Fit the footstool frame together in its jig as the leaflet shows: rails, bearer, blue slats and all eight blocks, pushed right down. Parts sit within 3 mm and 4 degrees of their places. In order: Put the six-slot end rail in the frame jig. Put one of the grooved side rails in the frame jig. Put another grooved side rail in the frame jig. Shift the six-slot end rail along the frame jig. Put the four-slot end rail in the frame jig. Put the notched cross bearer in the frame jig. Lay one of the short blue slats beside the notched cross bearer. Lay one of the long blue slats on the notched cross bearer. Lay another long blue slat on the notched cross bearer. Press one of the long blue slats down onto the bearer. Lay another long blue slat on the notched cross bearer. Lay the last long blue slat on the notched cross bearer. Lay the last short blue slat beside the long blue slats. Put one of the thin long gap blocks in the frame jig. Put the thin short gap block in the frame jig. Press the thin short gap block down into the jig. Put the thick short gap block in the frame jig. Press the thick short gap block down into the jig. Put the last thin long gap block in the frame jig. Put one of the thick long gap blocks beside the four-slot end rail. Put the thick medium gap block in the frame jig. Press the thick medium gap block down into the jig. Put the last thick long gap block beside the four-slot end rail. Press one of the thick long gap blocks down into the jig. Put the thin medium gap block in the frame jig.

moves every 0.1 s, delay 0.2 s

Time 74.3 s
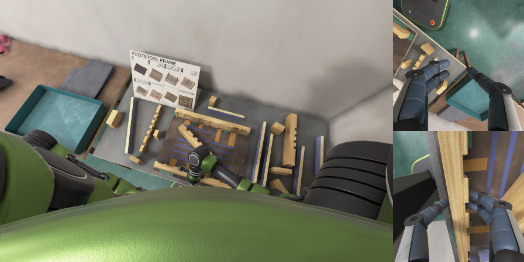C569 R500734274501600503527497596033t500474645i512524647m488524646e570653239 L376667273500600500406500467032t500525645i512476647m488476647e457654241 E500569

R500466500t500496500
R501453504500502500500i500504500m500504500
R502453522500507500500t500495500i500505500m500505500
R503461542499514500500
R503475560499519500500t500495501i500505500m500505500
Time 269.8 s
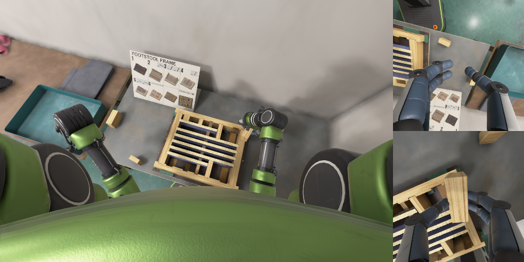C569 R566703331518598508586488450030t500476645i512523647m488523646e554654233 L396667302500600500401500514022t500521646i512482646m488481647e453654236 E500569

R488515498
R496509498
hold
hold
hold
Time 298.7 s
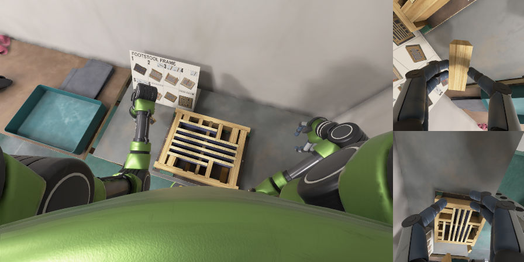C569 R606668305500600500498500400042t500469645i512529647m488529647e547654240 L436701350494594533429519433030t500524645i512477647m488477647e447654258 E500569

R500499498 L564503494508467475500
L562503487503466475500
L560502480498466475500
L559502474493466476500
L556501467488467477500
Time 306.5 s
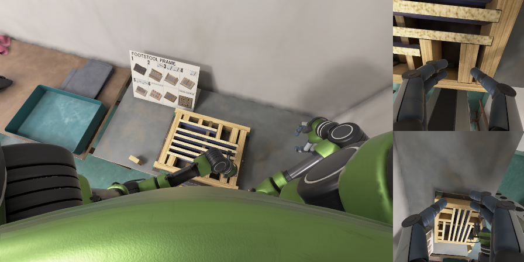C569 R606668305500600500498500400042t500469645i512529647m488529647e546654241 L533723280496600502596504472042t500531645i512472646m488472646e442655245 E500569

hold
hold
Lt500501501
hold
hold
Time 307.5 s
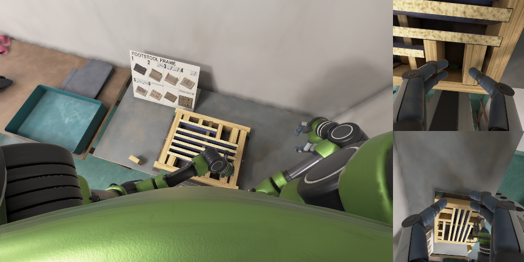C569 R606668305500600500498500400042t500469645i512529647m488529647e547654241 L532723280496600502596504472036t500527645i512474646m488474646e441655244 E500569

L461471550497484500500
L449484558496480500500
L442492559496478500500
L436496555496477500500
L431499551496477500500
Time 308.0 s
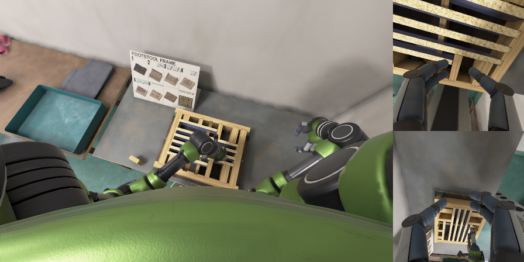C569 R606668305500600500498500400042t500469645i512529647m488529647e547654241 L521711294496600498599503487038t500528645i512473647m488473647e440654242 E500569

L427500545497477500500
L424501538497477500500
L420501530497477500500
L418501524497476499500
L416501516496476499500
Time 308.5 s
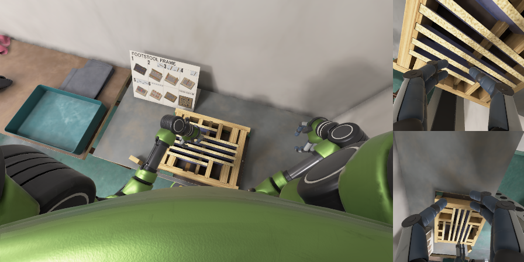C569 R606668305500600500498500400042t500469645i512529647m488529647e547654241 L491710315500600491598502522038t500529645i512473647m488473647e442654237 E500569

L415501509496476499500
L414501500496476499500
L415501492497475499500
L416501483497475498500
L418502476497475498500
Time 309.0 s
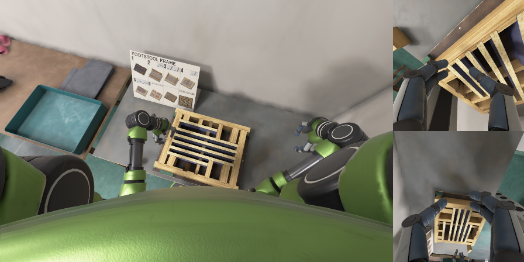C569 R606668304500600500498500400042t500469645i512529647m488529647e547654241 L458710320507599486585501552038t500529645i512473647m488473647e447654233 E500569

L421503468497475497500
L426507460497474497500
L433514454497475497500
L443522453497477498500
L459526462498483499500
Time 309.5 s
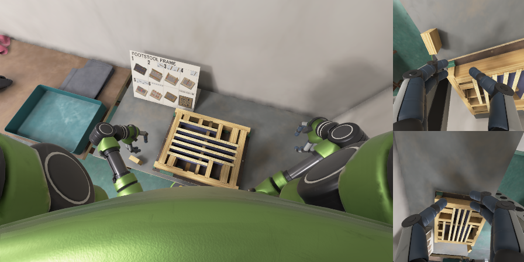C569 R606667305500600500498500400042t500469645i512529647m488529647e547654241 L427712309517598487562500578038t500529645i512473647m488473647e456653232 E500569

L475526474499489500500
L488519487499495500500
L496511494
hold
hold
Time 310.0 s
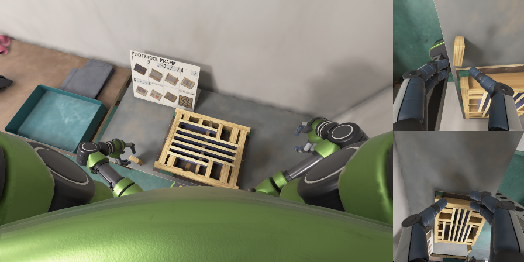C569 R606667305500600500498500400042t500469645i512529647m488529647e547654241 L414720297522597489546500589038t500529645i512473647m488473647e461653236 E500569

hold
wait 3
L499501500
hold
hold
hold
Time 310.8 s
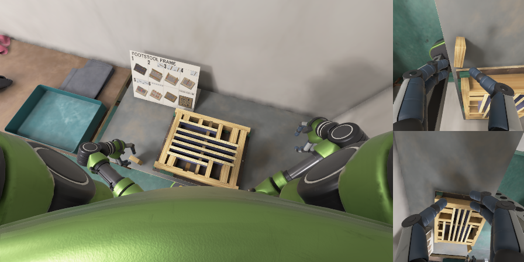C569 R606667305500600500498500400042t500469645i512529647m488529647e547654241 L414721297522597488546500589038t500529645i512473647m488473647e461653236 E500569

hold
L500502499
L500506499
L500514500
L499521500
L499526500
L500527499t500496500i500505500m500505500
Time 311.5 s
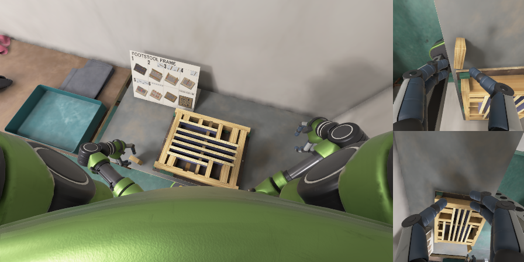C569 R606667305500600500498500400042t500469645i512529647m488529647e547654241 L414723297522597488546500589038t500529645i512473647m488473647e461653236 E500569

L500523499t500495500i500506500m500506500
L500516499t500495500m500506500
L500509499t500495500i500506500m500506500
Lt500495500i500506500m500506500
Lt500495500i500506500m500506500
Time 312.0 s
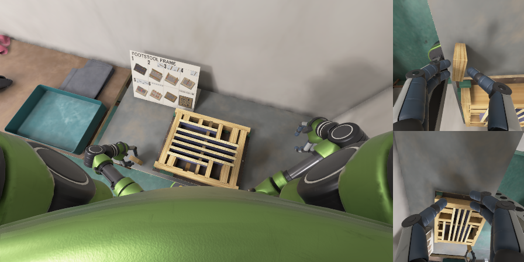C569 R606667305500600500498500400042t500469645i512529647m488529647e547654241 L414732297522597488546500589031t500525645i512477647m488477647e459654237 E500569

Lt500495500i500506500m500506500
Lt500496498i500504498m500504498
Lt500487494i500511495m500511495
Lt500478489i500517492m500517492
Lt500476489i500518492m500519492
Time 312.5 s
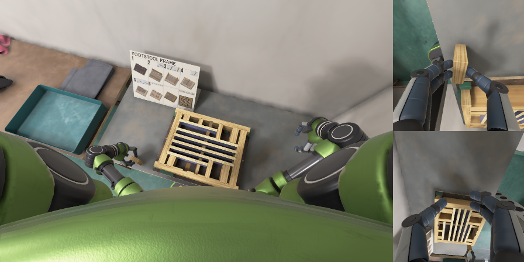C569 R606667305500600500498500400042t500469645i512529647m488529647e547654241 L414734297522597488546500589020t500520646i512483647m488483647e459654238 E500569

hold
Lt500478490
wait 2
L500491500
L500481500
L500463500
L501447500
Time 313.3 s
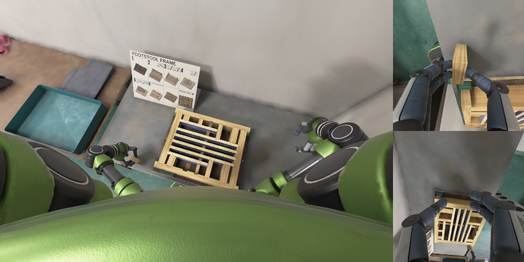C569 R606667305500600500498500400042t500469645i512529647m488529647e547654241 L414733297522597488546500589018t500519644i512484646m488484646e459654237 E500569

L504434502500502500500
L510431506500505499500
L525444517500514498500
L541461528500522496500
L554478533500530495500
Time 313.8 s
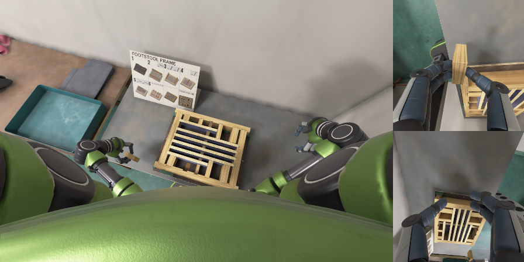C569 R606667305500600500498500400042t500469645i512529647m488529647e547654241 L415713298521597488547500588018t500519644i512484646m488484646e461653235 E500569

L561487532501534494500
L565493525500536494500
L568497518500537493500
L569499508499537493500
L570500498498537493500
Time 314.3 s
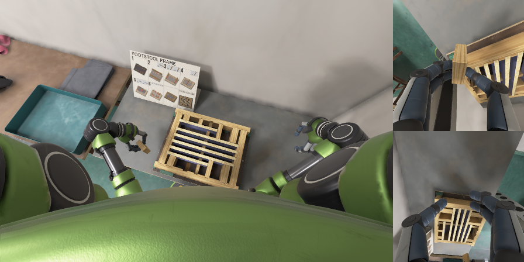C569 R606667305500600500498500400042t500469645i512529647m488529647e547654241 L434703309520596480576497564018t500519644i512484646m488484646e454654235 E500569

L569500488498537494500
L569502479497537494500
L566503471497535494500
L564506464497534495500
L559510458497531495500
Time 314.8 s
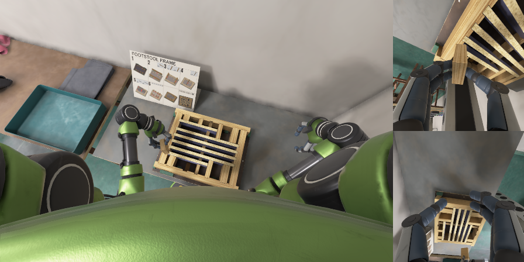C569 R606667304500600500498500400042t500469645i512529647m488529647e547654240 L461703309514594469598492519018t500519644i512484646m488484646e448654237 E500569

L552514457496528496500
L537518465497520497500
L522520477498513498500t500479491i500519492m500519492
L510516488
hold
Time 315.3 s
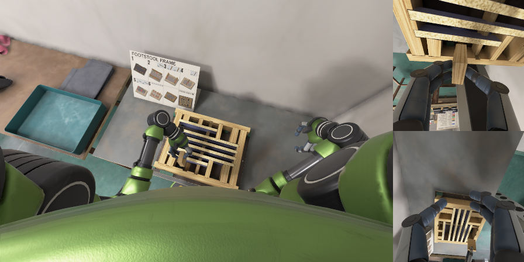C569 R606668305500600500498500400042t500469645i512529647m488529647e547654241 L484706295503592461597487478018t500518644i512484646m488484646e444654237 E500569

hold
hold
hold
L499503499498500500500
L499507499
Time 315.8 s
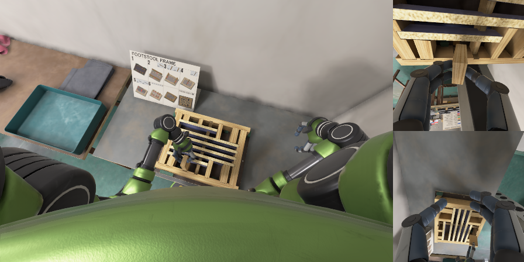C569 R606668304500600500498500400042t500469645i512529647m488529647e547654241 L486711292502592460595486473018t500519644i512484646m488484646e443654237 E500569

L499510500498500500500
L499509500
L500506500
L500503501
L501501502
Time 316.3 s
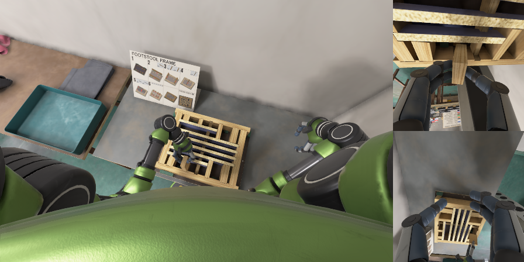C569 R606668304500600500498500400042t500469645i512529647m488529647e547654241 L486713292502591458595485474018t500519644i512484646m488484646e444654238 E500569

L500500502501500500500
L499501497507500498500
L497502491513500496500
L496502490513500496500
L496501492
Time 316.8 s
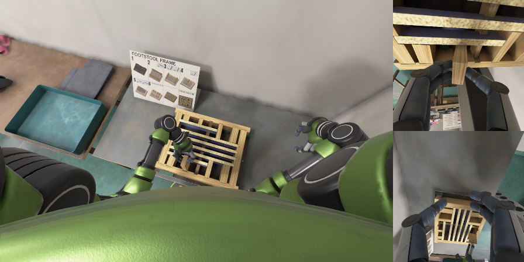C569 R606668304500600500498500400042t500469645i512529647m488529647e547654240 L486714292503592461595485473018t500519644i512484646m488484646e444654238 E500569

L496500496
L496500498502500500500
L500500499502500505500
L505500498503500510500
L509502496504500514500
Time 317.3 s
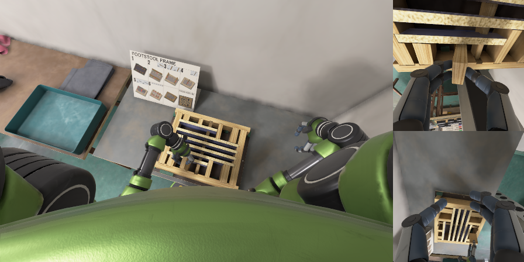C569 R606667305500600500498500400042t500469645i512529647m488529647e547654241 L485715291506595471595486472018t500519644i512484646m488484646e442653230 E500569

L511503496505500515500
L508502496504500511500
hold
hold
hold
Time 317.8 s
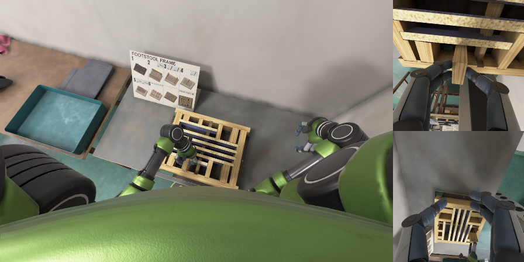C569 R606668305500600500498500400042t500469645i512529647m488529647e547654241 L488716290489596475596503471018t500519644i512484646m488484646e439653231 E500569

hold
L500507499
L500514499501499501500
L500520499
L500522500
L499522500
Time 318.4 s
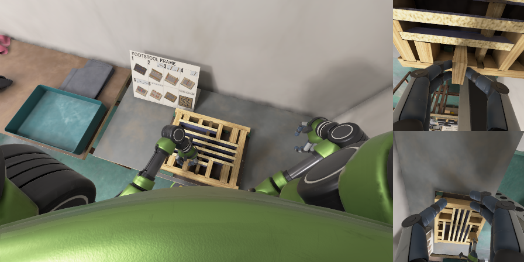C569 R606668305500600500498500400042t500469645i512529647m488529647e547654241 L488717290488596475596504472018t500519644i512484646m488484646e439653232 E500569

L499522500
L500522500
L500522500
L500518500
L499513499
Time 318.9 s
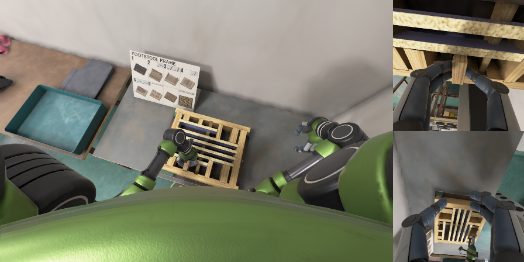C569 R606668305500600500498500400042t500469645i512529647m488529647e547654241 L488726290488596476596505472018t500519644i512484646m488484646e439654233 E500569

hold
Lt500484494i500515494m500515494
Lt500495498i500505498m500505498
Lt500501500i500499500m500499500
Lt500502500i500498500m500498500
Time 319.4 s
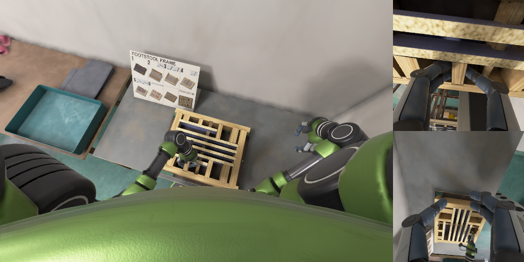C569 R606668305500600500498500400042t500469645i512529647m488529647e547654241 L488731290488596476596505472018t500519644i512484646m488484646e440654234 E500569

Lt500503500i500497500m500497500
hold
hold
Li500497500m500497500
Lt500500501
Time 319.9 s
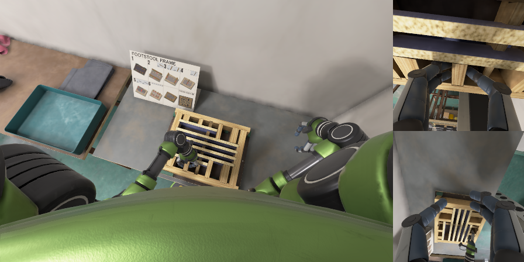C569 R606668305500600500498500400042t500469645i512529647m488529647e547654241 L488732290488596476596505472026t500523644i512480646m488480647e440654234 E500569

L500500499t500501501
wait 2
L500491499
L500481499
L499462500
L497446502500499500500
L491433507500495500500
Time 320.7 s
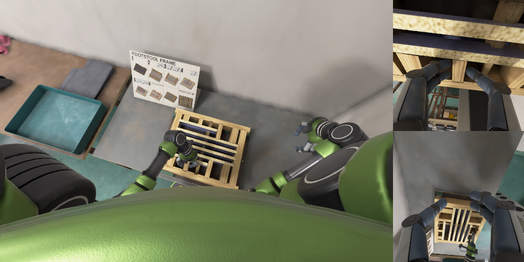C569 R606668305500600500498500400042t500469645i512529647m488529647e547654241 L488728290488596476596505472029t500523645i512477646m488477647e440654233 E500569

L484428512501491500500
L474431520501485500500
L465436526502480500500
L456445531503474500500
L449452533504471500500
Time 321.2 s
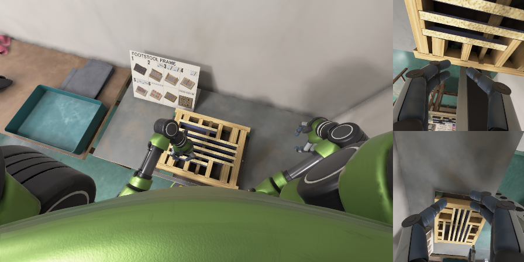C569 R606668305500600500498500400042t500469645i512529647m488529647e547654241 L483703294491597476598505483029t500523645i512477646m488477647e440653230 E500569

L444460533505468500500
L440466531505466500500
L438472527505464501500
L436475524505463502500
L435476519505462503500
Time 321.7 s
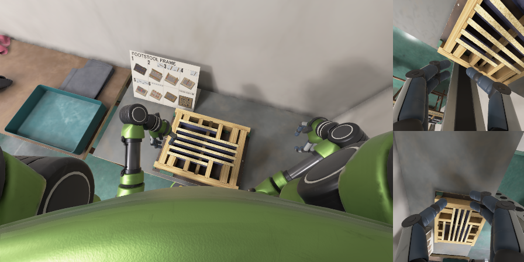C569 R606668305500600500498500400042t500469645i512529647m488529647e547654241 L465686306501598480598503519029t500523645i512477646m488477647e446653230 E500569

L434476514505461503500
L434476508505461504500
L434477503505461504500
L434477497505461505500
L434477492504461505500
